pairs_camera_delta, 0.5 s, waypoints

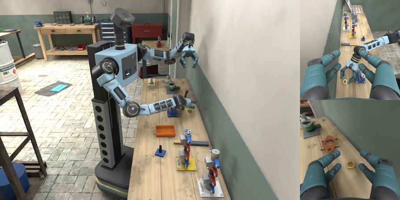R 281 24 1489, 47 6 88, 85 24 -47, 44, tips 19 -30 131, 19 30 131, -19 30 131, -19 -30 131. L 252 -227 1327, -5 91 -41, -100 -2 6, 43, tips 19 29 131, 19 -30 131, -19 -30 131, -19 30 131. Base. Camera 800, -1 -89 -46

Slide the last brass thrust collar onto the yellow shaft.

R: position x=+18 y=+30 z=+43 rotation rx=-0.4 ry=-2.1 rz=-1.2 grip=+1 thumb thumb_x=+0 thumb_y=+1 thumb_z=+0 index index_x=+0 index_y=+0 index_z=+0 middle middle_x=+0 middle_y=+0 middle_z=+0 ring ring_x=+0 ring_y=-1 ring_z=+0 | L: position x=+0 y=+0 z=+0 grip=+1 thumb thumb_x=+0 thumb_y=+0 thumb_z=+0 index index_x=+0 index_y=+0 index_z=+0 middle middle_x=+0 middle_y=-1 middle_z=+0 ring ring_x=+0 ring_y=+0 ring_z=+0
